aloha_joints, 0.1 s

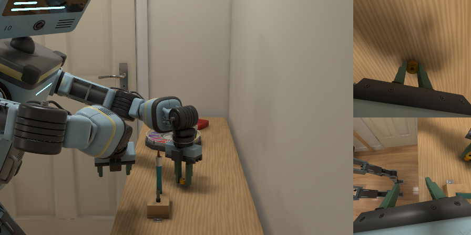R joints 123 51 -112 125 -70 40 -42, 377 -89 99, -11 63 -77, 98 19 1, 68. L joints 93 6 -69 65 -119 96 108, 580 30 23, 0 0 -100, 82 -58 0, 27. Torso joints 416. Base. Camera 574 -1438 621, -1 97 -26, 100 1 0
[1.625, 0.108, -1.198, 1.137, -2.069, 1.679, 1.882, 0.25, 2.141, 0.894, -1.954, 2.185, -1.221, 0.704, -0.731, 0.62, 0.416, 0.000, 0.000, 0.000]

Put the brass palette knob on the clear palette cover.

[1.618, 0.232, -1.159, 1.277, -2.043, 1.734, 1.974, 0.14, 2.142, 0.892, -1.954, 2.185, -1.222, 0.704, -0.728, 0.62, 0.416, 0.000, 0.000, 0.000]
